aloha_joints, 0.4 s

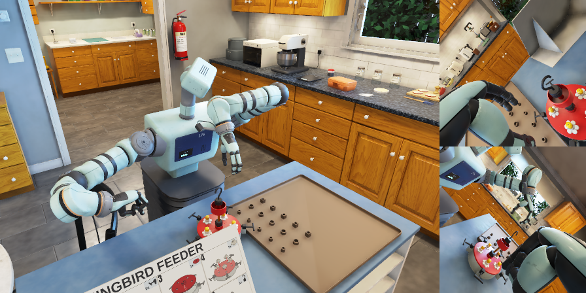R joints 56 82 -14 72 -81 126 66, 485 -377 201, -1 43 -90, -2 90 43, 0, tips 18 37 68, 15 39 104, 5 37 63. L joints 134 40 -78 103 119 -105 123, 469 -54 233, 0 0 -100, -100 7 0, 50, tips 13 -8 105, 20 -71 105, 6 -71 105. Torso joints 157. Base. Camera 1172 -576 752, -74 50 -45, 57 82 -1
[2.331, 0.694, -1.358, 1.799, 2.076, -1.838, 2.145, 0.62, 0.013, -0.008, 0.105, 0.020, -0.071, 0.105, 0.006, -0.071, 0.105, 0.984, 1.425, -0.247, 1.259, -1.418, 2.206, 1.147, 0.00, 0.018, 0.037, 0.068, 0.015, 0.039, 0.104, 0.005, 0.037, 0.063, 0.157, 0.000, 0.000, 0.000]

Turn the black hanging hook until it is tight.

[2.325, 0.709, -1.343, 1.817, 2.088, -1.857, 2.154, 0.63, 0.013, -0.008, 0.105, 0.020, -0.071, 0.105, 0.005, -0.071, 0.105, 1.002, 1.469, -0.298, 1.167, -1.453, 2.300, 1.021, 0.00, 0.018, 0.037, 0.067, 0.015, 0.040, 0.105, 0.005, 0.037, 0.063, 0.156, 0.000, 0.000, 0.000]
